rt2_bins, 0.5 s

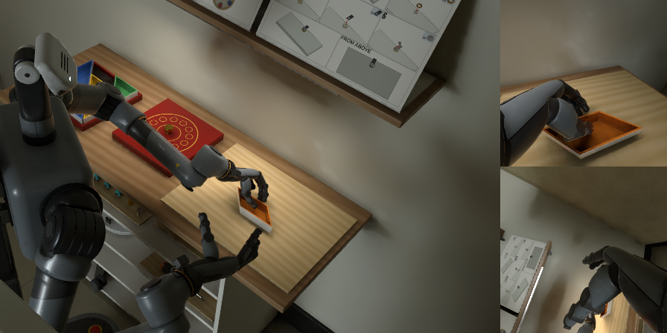R 354 -317 406, 53 84 13, 82 -48 -31, 96, tips 17 -13 122, 29 106 123, 6 107 125, -18 107 121. L 637 12 42, 23 -50 -83, -90 -43 1, 20, tips 17 -29 124, 25 -65 124, 6 -65 124, -13 -40 67. Base. Camera -78 -1035 1399, 39 61 -69, 89 -44 12

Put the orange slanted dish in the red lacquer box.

0 128 128 128 128 128 128 0 128 128 128 128 128 128 128 128 128 128 128 128 128 128 125 128 128 130 201 128 128 128 128 128 128 128 128 128 128 128 128 128 128 128
